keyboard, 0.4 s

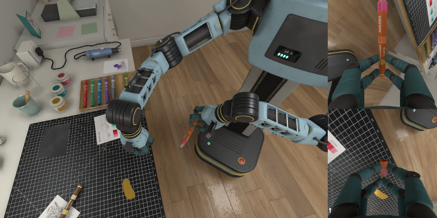R -99 552 210, 3 100 -3, 97 -4 -24, 7, tips 19 -9 130, 19 15 131, -19 4 130, -19 -5 130. L 115 550 315, -45 85 29, -72 -53 44, 7, tips 19 11 130, 19 -12 130, -19 -12 131, -19 11 130. Camera 1378, -2 82 57, 100 2 0

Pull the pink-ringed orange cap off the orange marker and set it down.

R> a3 f30 w2 i1 q2 j3 x7 L> x7 thumb 0 0 1 index 0 0 -1 middle 0 0 -1
